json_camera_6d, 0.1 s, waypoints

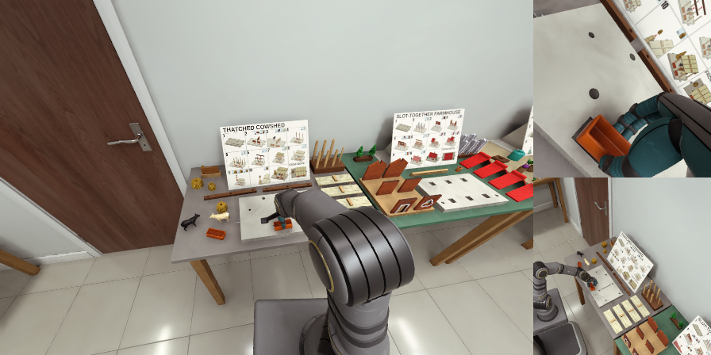R 62 176 708, 14 84 52, -12 -51 85, 25, tips 13 21 104, 20 59 105, 6 59 105. Base. Camera 662, 0 -74 -68
{"arm": {"position": [0.062, 0.176, 0.708], "rotation": [-0.982, 0.185, -0.027, -0.119, -0.506, 0.854], "gripper": 0.025, "thumb": [0.013, 0.021, 0.104], "index": [0.020, 0.059, 0.105], "middle": [0.006, 0.059, 0.105]}, "base": [0.000, 0.000, 0.000]}

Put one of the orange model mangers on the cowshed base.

{"arm": {"position": [0.059, 0.178, 0.713], "rotation": [-0.980, 0.197, -0.028, -0.126, -0.505, 0.854], "gripper": 0.010, "thumb": [0.014, 0.037, 0.100], "index": [0.019, 0.050, 0.103], "middle": [0.005, 0.051, 0.102]}, "base": [0.000, 0.000, 0.000]}
